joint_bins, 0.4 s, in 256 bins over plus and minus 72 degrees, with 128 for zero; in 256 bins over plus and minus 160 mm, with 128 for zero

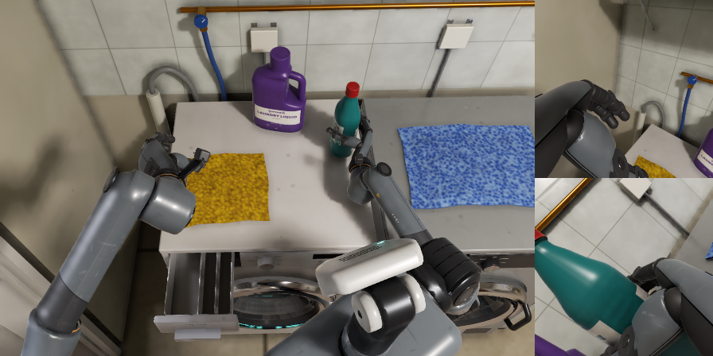R joints -11 24 14 106 137 27 -24, 586 -489 111, 100 4 0, 4 -100 0, 83, tips 17 -2 124, 28 97 125, 6 98 125, -17 97 121. L joints 66 62 -27 119 -120 79 -83, 536 27 422, 32 -63 -71, -93 -34 -12, 64, tips 17 -5 124, 27 -85 125, 6 -86 125, -16 -87 121. Torso joints 686. Camera -17 211 1156, 46 -32 -83, -59 -81 -1

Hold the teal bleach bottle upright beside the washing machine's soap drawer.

128 128 128 128 128 128 128 198 128 128 128 128 127 129 128 123 128 128 123 128 133 124 124 120 144 128 99 148 128 125 128 128 131 128 128 130 128 128 131 128 128
